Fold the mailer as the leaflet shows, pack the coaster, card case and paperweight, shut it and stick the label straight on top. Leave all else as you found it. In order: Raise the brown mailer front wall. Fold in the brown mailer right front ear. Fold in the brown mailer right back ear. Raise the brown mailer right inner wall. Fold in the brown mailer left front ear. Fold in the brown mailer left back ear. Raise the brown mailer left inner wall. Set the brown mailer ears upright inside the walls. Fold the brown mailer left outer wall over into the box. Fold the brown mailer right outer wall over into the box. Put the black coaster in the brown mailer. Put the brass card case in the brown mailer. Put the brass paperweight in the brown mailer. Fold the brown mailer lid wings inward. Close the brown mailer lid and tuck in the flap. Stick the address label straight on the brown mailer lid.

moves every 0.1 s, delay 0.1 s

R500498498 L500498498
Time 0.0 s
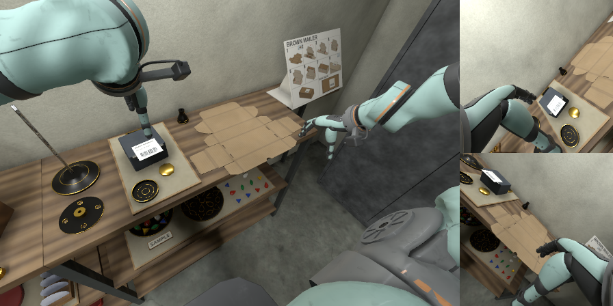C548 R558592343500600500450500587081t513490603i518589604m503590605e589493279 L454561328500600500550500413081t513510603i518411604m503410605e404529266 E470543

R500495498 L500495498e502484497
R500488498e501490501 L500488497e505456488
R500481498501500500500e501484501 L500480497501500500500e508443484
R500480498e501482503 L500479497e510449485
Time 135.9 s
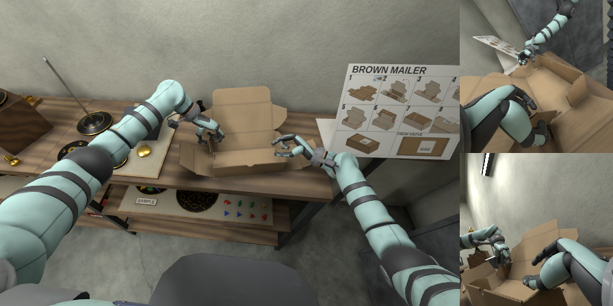C554 R532627347404525491483470594013t512522605i513557606m505537562e583612259 L478632357502597476400500492013t514479591i514442592m505463562e420587304 E506550

Rt493495499 Lt500497500i500503500
Lt501495500i501505500
Li501505500
Lt500497500i501505500
Rt493494500 Lt500498500i501505500
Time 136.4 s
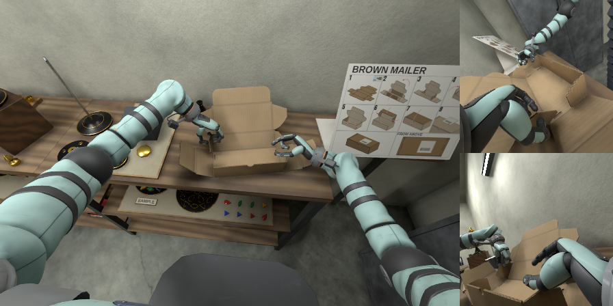C554 R532627347404525491483470594012t512523604i513557606m505537562e583612259 L478632357502597476400500492007t515475591i515447592m505463562e420587304 E506550

Li500505500
Lt500498500i500505500
Lt500497500i500505500
Rt494494500 Lt500496500i501505500
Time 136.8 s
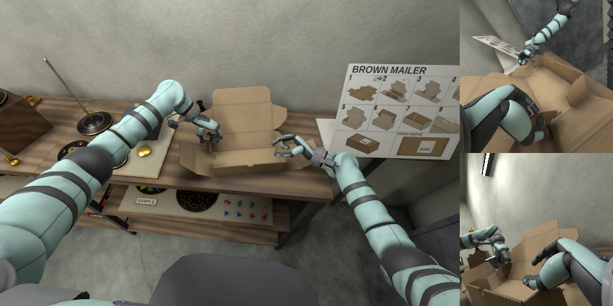C554 R532627347404525491483470594013t512522604i513557606m505537562e583612259 L478632357502597476400500492002t515473591i515453592m505463562e420587304 E506550

Lt500496499i501504499
Lt500496499
Lt500498498i500503498
Rt493495499 Lt501493496i501507495m500500498
Lt501489493i502512492m500500497
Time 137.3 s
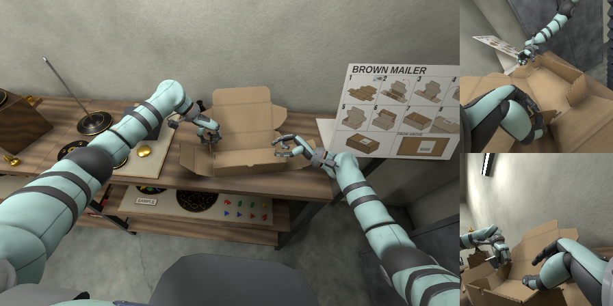C554 R532627347404525491483470594013t513521605i513557606m505537562e583612259 L478632357502597476400500492000t515470590i516456592m505463562e420587304 E506550

Lt502487493i503513491
Lm500500497
hold
Li503513491m500500497
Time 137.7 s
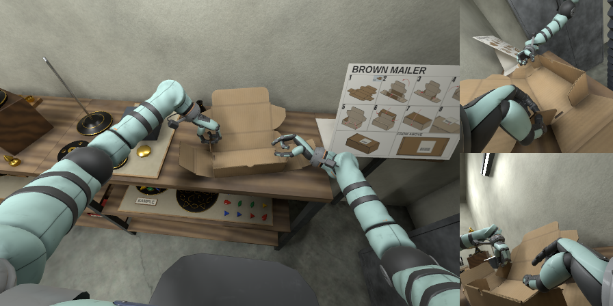C554 R532627347404525491483470594012t513522604i513557606m505537562e583612259 L478632357503597476400501492000t515469590i516457592m505463559e420587304 E506550

hold
L500499499501500500500
L500499496505500501500m500500498
L501499493509500502500
L501498492512500502500
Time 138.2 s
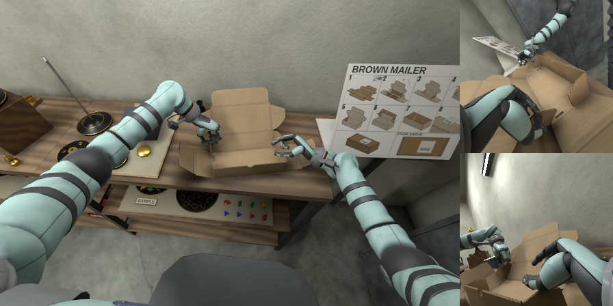C554 R532627347404525491483470594013t513522604i513557606m505537562e583612259 L479632356502598479400500492000t515469590i516457592m506463556e418588303 E506550

L502499492512500501500m500500498
L502500493511500501500
Rt493494500 L502500493511500501500
L502501493512500501500
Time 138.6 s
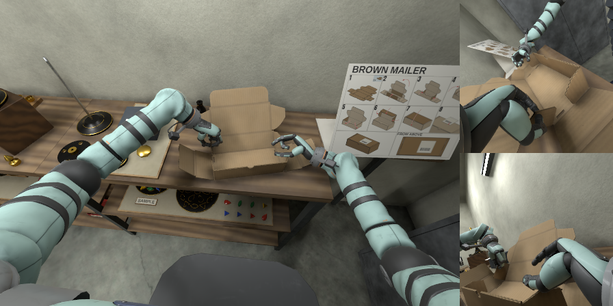C554 R533627347404525491483470594013t513522604i513557606m505537562e583612259 L479632354500600497400500491000t515469590i516457592m506463554e412592299 E506550

L502502493512500501500m500499499
L502503493511500501500
L502503493511501501500
L501504494512501501500
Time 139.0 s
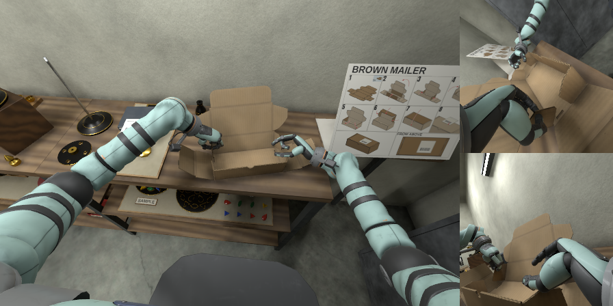C554 R533627348404525491483470594013t513521604i513557606m505537562e583612259 L480632352499599515400500491000t515469590i516457592m506462553e408596294 E506550

L501505494512500501500
Rt494495500 L501505494511500501500
L501506494511500501500
L500507495511500501500e499515483
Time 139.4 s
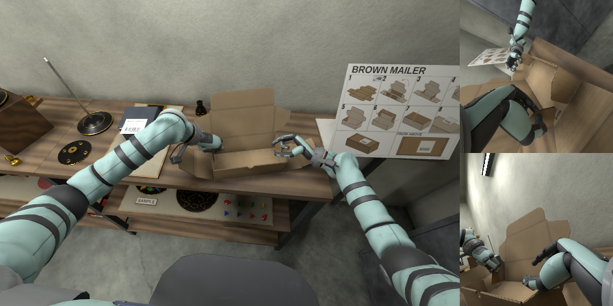C554 R533627348404525491483470594014t513521604i513557606m505537562e583612260 L480633350497595532400500492000t515469590i516457592m506462552e405600288 E506550

Rt494496500 L500507496511500501500
L500506498507500501500
hold
hold
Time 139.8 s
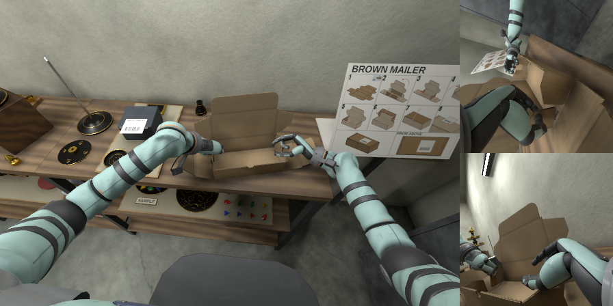C554 R533627348404525491483470594014t513521605i513557606m505537562e583612260 L480634349496589546400500491000t515469590i516457592m506462552e404604282 E506550

L500506499501499501500
L500507498503498501500
Rt494497500 L499508498503497501500
L499508499503497501500
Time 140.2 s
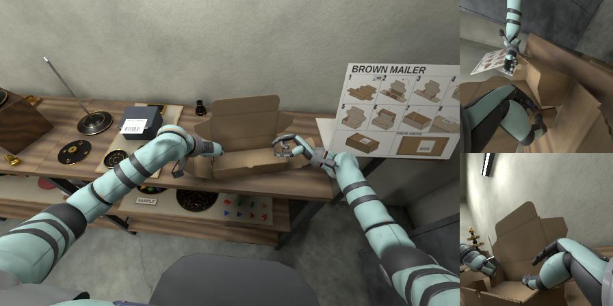C554 R533627348403525491484470594014t514521605i513557606m505537562e583612260 L481634348495587549400500490000t515469590i516457591m506462552e405606281 E506550

L499507500
L499505501
Rt497498499
Rt497499499
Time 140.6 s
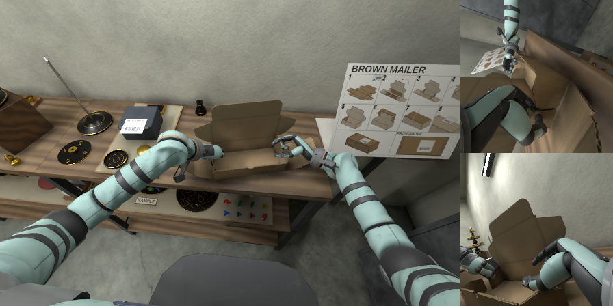C554 R532627348403524491484469594015t512520605i513557606m505537562e582612260 L480635347493585552401500487000t515469590i516457591m506462552e405607278 E506550

hold
hold
R500493499t497496500i500503500
R501485499499501499500t497490499i500508500
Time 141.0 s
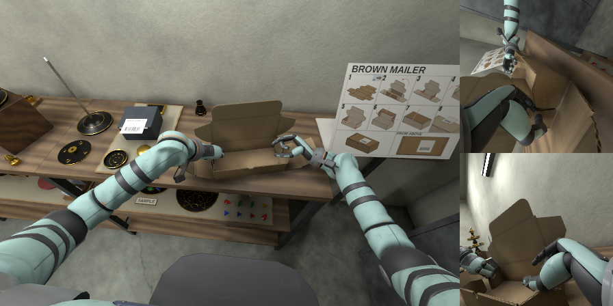C554 R532627348403524491484469594014t512521604i513557606m505537562e582612260 L480635347493585552401500487000t515469590i516457591m506462552e405607278 E506550

R504485498494505494500t501486500i500513500
R506489496490508490500t503485500i500516500
R506493494489510487500e538481489
R505497494488510486500
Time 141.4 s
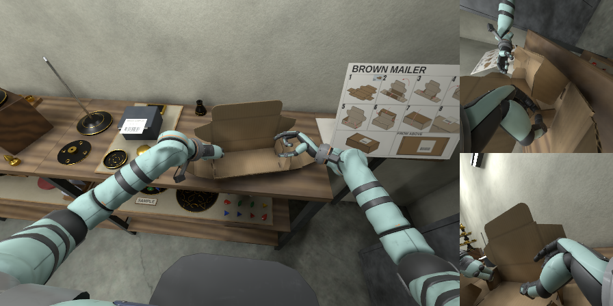C554 R534622347406532495488479597033t511508604i513570606m505537562e591610255 L480635347493585551401500487000t515469590i516457591m506462552e405607278 E506550

R505498494488509487500t501498500
R505498494487509487500
R505498495487510486500e525467509
R505497495488510486500
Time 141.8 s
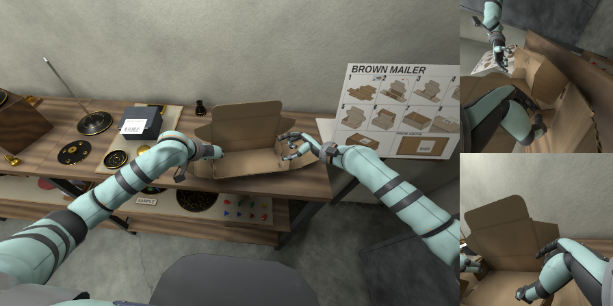C554 R537622344414551500500499600042t512502604i513576606m505537562e607596256 L480635347493585552401500487000t515469590i516457591m506462552e405607278 E506550

R505497496488510486500
R505498497488509487500
R503498498492506492500
hold
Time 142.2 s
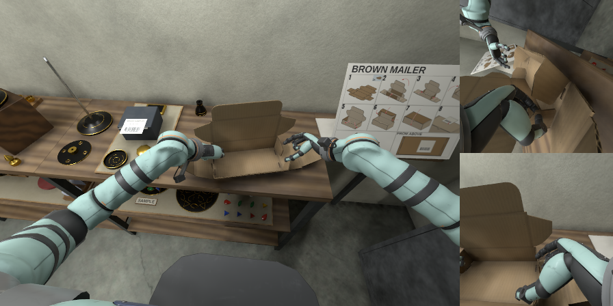C554 R540622342426568501516515598042t513502604i513576606m505537562e611589259 L480635347493585552401500487000t515469590i516457591m506462552e405607278 E506550

hold
hold
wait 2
R499500501
Lt501488494i503513490
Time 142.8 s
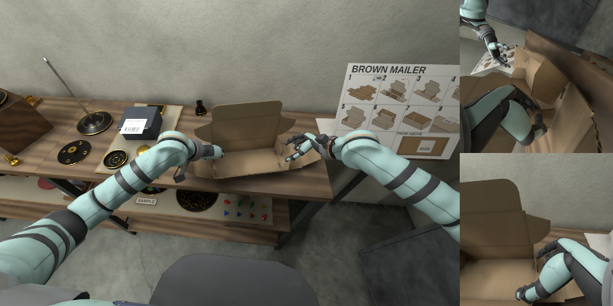C554 R540622342428569501518517597042t513502604i513576606m505537562e611588259 L480635347493585551401500487000t515469590i516457591m506462552e405607278 E506550

R499499501500500499500
hold
hold
Ri500501499
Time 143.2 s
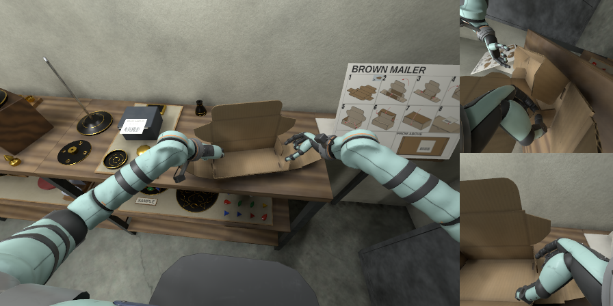C554 R540622343429570501518517597042t513502604i513576606m505537562e611588260 L480635347493585552401500487000t515469590i516457591m506462552e405607278 E506550

Rt500496500i500506498m500501504
Rt500485498i501518495m499510521
Rt500475492i503527489m498539534
Rt499473486i505527486m498566524
Rt498482488m499564507
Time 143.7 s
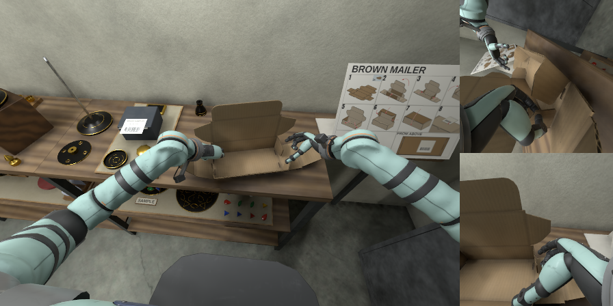C554 R540622343429570501518517597070t513488603i514592601m504547584e611588260 L480635347493585552401500487000t515469590i516457591m506462552e405607278 E506550

Rt500490491m500540494
Rt501494494
hold
R499499499500501501500t501502502i500498502m500496503
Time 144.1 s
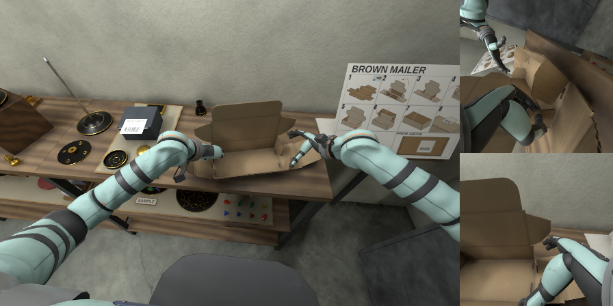C554 R540622343429570501518517597081t512470590i518610590m503610592e611588260 L480635347493585552401500487000t515469590i516457591m506462552e405607278 E506550

R498503497501502504500t500505504i500495504m500494504
R497507496502503506500m500494504
R497509496503504507500t500503503i500495504
R497509495503504508500
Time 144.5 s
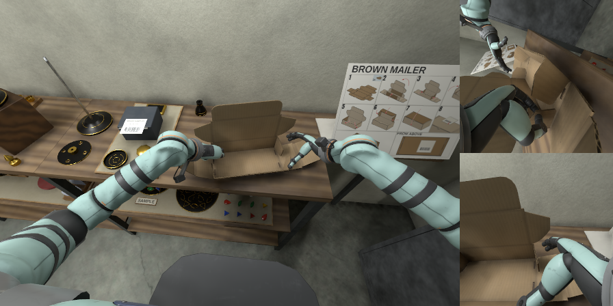C554 R539624342425566504520517597081t513473592i518606593m504605595e611591257 L480635347493585552401500487000t515469590i516457591m506462552e405607278 E506550

R496508495502504508500t500501502m500499501
R496508496502504508500t500501500
R497508498502504507500t500508504i500493503m500495502
R497508499502503505500t500501500i500499500m500499500 L499504501500500500500
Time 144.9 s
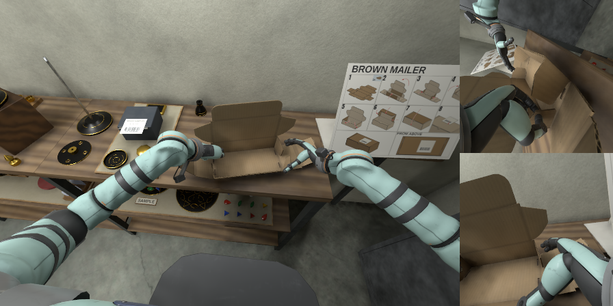C554 R538628340418556511524516596081t513475595i518603596m504604596e608597251 L480635347493585551401500487000t515469590i516457591m506462552e405607278 E506550

R498506501t500506503i500495502m500498501
R499503503t500497498i500504498m500503499
Rt500501500i500500501m500500501
R499500501t500496498i500504498m500502499
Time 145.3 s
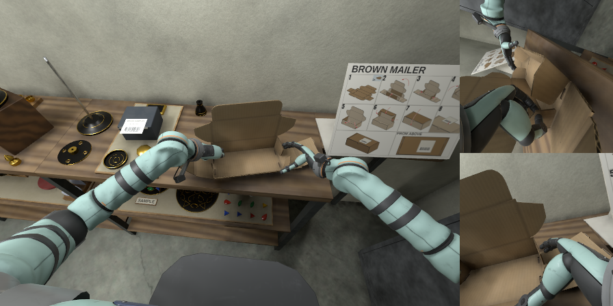C554 R537631341416552514526515595081t513479597i518599597m504602597e606600250 L480635347494585552401500487000t515469590i516457591m506462552e405607278 E506550

Ri500502499
hold
Rt500497498i500502498m500502498
R500499501m500502499
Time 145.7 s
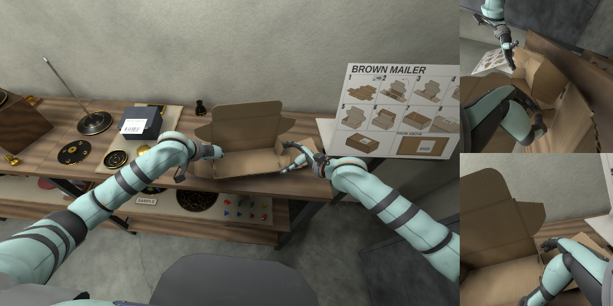C554 R537631341416552514526515595081t513476595i518603596m504603597e606600250 L480635347494585552401500487000t515469590i516457591m506462552e405607278 E506550

R500500502
R500501502i500501500
R499501502
R499499504
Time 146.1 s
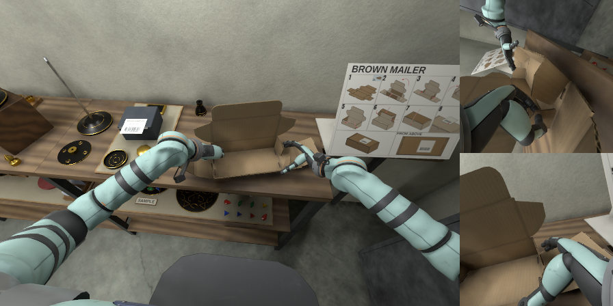C554 R537631342416552514526515595081t513474594i518604594m504605595e606600250 L480635347494585552401500487000t515469590i516457591m506462552e405607278 E506550

R499498507
R498498508
R498497507
R498498507500499500500
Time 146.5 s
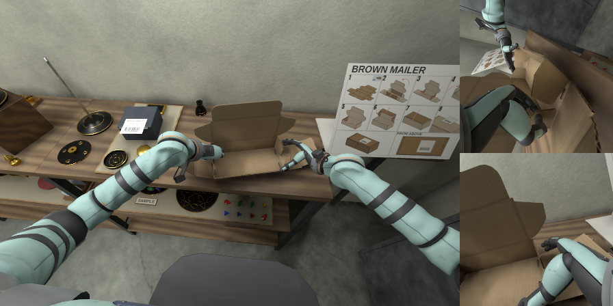C554 R537631344416552514526515595081t513473593i518605594m504605595e605600253 L480635347494585552401500487000t515469590i516457591m506462552e405607278 E506550

R497499508500497500500
R497498508500497500500
R497499507500497500500
R498499504
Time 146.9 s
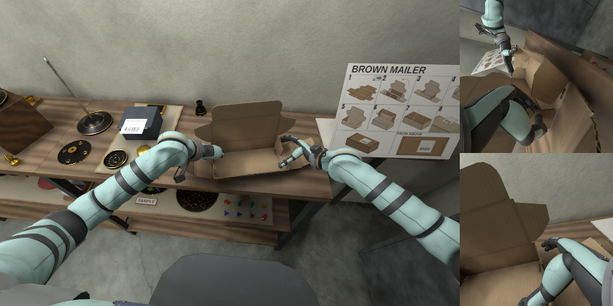C554 R536631348415552511523516596081t513473593i518605594m504605595e605597257 L480635347494585552401500487000t515469589i516457591m506462552e405607278 E506550

hold
hold
hold
R501493495502500499500t500501501i500498501m500499500
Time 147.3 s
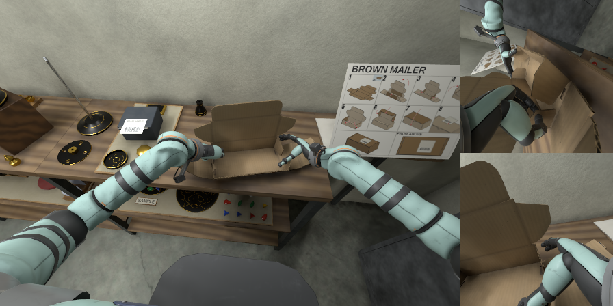C554 R535631349415552510521515597081t513473593i518605594m504605595e605596259 L480635347494585552401500487000t515469589i516457591m506462552e405607278 E506550

R501488490505501498500t500507504i500494503m500497501
R502490484509501496500t500502501i500498501m500499500 Lt501488495i503513489
R502494481514501495500t500507504i500495502m500497501
R502496482516502495500t500512506i499492504m500495502
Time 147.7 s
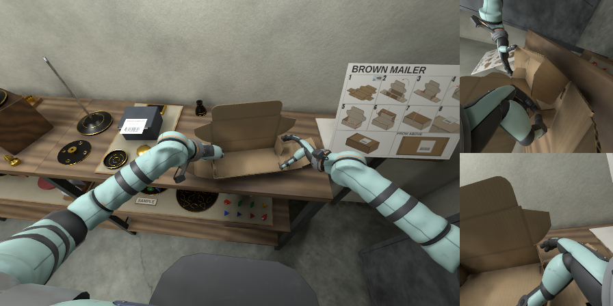C554 R537628344418555517523504597081t513477596i518601596m504604596e606598253 L480635347494585552401500487000t515469590i516457591m506462552e405607278 E506550

R502497486515502495500t500514506i499491504m500494502
R500500496509501497500t500494497i500505498m500502500
R499503505t500488494
R499504507t499487493
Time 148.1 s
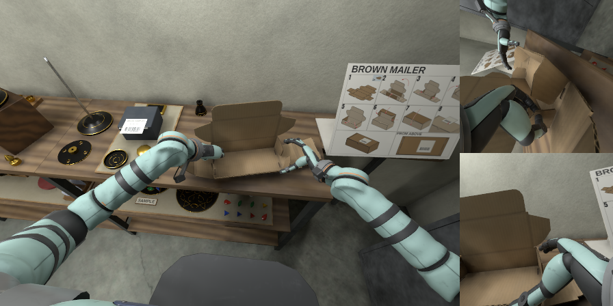C554 R537627340422555528524486596081t514482598i517598598m504601597e603605242 L480635348494585552401500487000t515469590i516457591m506462552e405607278 E506550

R499502505t499494496
Rt499499499
Rt499502501
hold
Rt499502502
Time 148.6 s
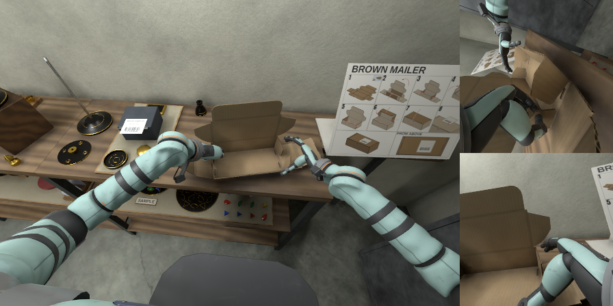C554 R537629342421555528524486596081t513474594i518602596m504603597e603605244 L480635347494585552401500487000t515469590i516458591m506462552e405607278 E506550

hold
Rt500502501
R499499501
R499500503497500501500
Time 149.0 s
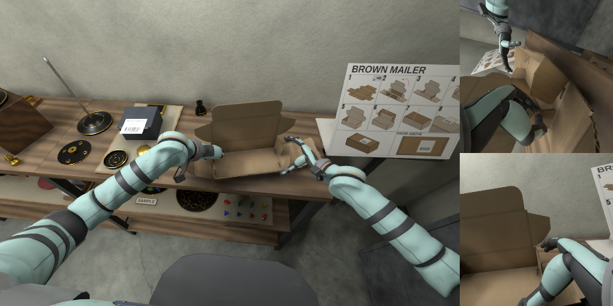C554 R537629342421555528524486596081t513475595i518602596m504603597e603605244 L480635347494585552401500487000t515469590i516458591m506462552e405607278 E506550

R499502505493500501500
R499502507492500501500t499502501
R499502507492500502500
R499503506492500502500
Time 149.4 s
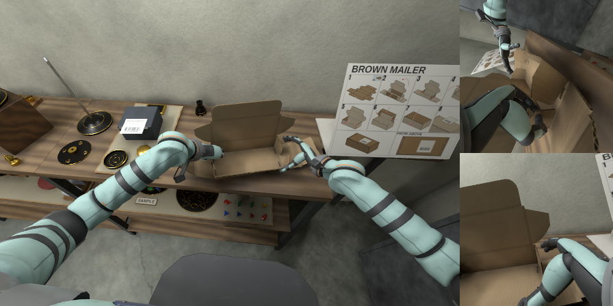C554 R537630344420556522524496597081t513475595i518602596m504603597e604603248 L480635347494585552401500487000t515469590i516458591m506462552e405607278 E506550

R499503506492500502500
R498503506492499502500
R497503506493498501500
R498503507494498501500t498503502
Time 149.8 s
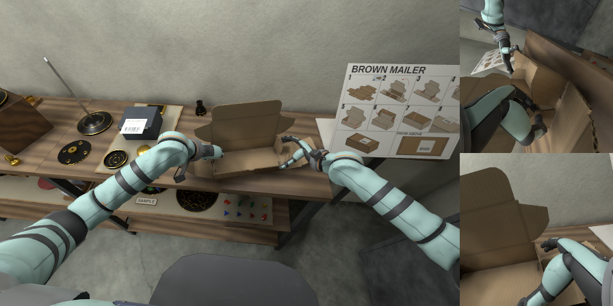C554 R537631346418556514523510597081t514475594i518602596m504603597e605599254 L480635347494585552401500487000t515469590i516458591m506462552e405607278 E506550

R498504507495498501500t497503502
Rt496504502
hold
Rt494504502
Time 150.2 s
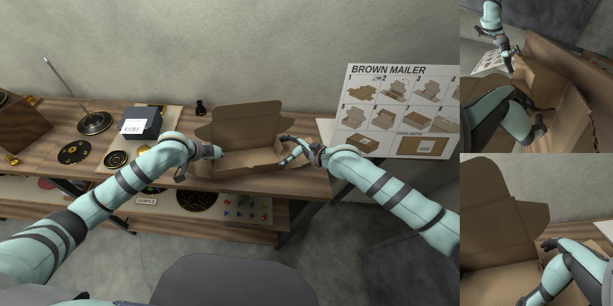C554 R536632348417555508521516596081t516475595i518602596m504603597e606595260 L480635347494585552401500487000t515469590i516458591m506462552e405607278 E506550

Rt493504502 L499503500
Rt493504501
Rt492504501
Rt492505502i502502500m500499504
Rt493506503
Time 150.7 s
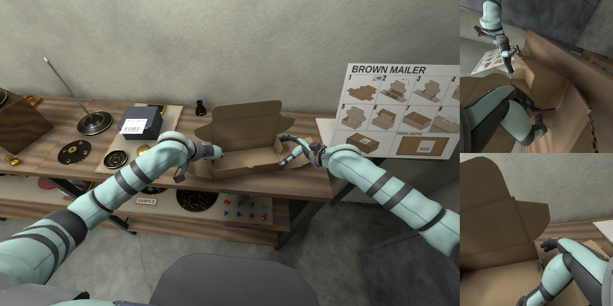C554 R536631348417555508521517596081t514474594i518603596m504603597e606595260 L480635347494585552401500487000t515469590i516458591m506462552e405607278 E506550

Ri502502500m500501503
R499502500501500500500i501503499m500504501
Rm500506500
Rm500507499
hold
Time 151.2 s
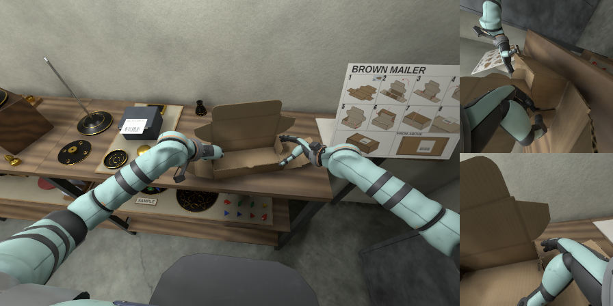C554 R536632348417555508521517596081t514475595i520607594m503608600e606595260 L480635347494585552401500487000t515469590i516458591m506462552e405607278 E506550

Rm500502499
hold
hold
R498502501502497500500
R496502502502495500500e502491509
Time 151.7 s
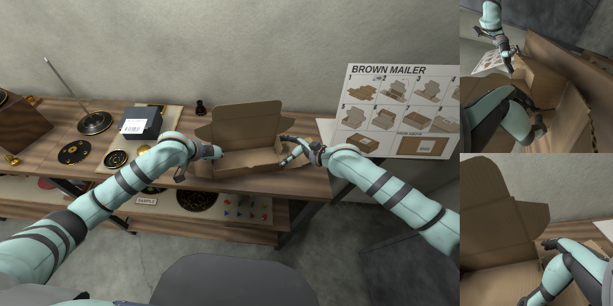C554 R536632348417555508520517596081t514474594i520607594m503612599e606595260 L480635347494585552401500487000t515469590i516458591m506462552e405607278 E506550

R496502502502494500500e502490510
R497502501502493500500
R496502501502493500500
R496502501502494500500
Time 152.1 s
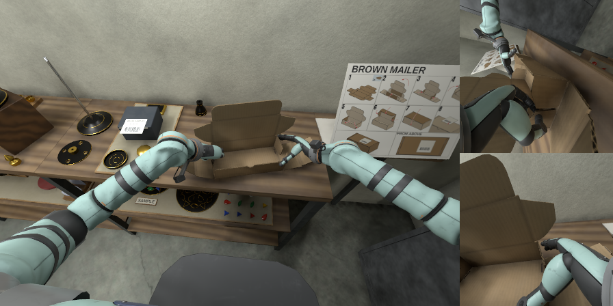C554 R535631349416555500511517598081t514474593i520607594m503612599e607590264 L480635347494585552401500487000t515469590i516458591m506462552e405607278 E506550

R496503500502494500500
R496503499502493500500
R496502499502493500500
R496502499502494500500
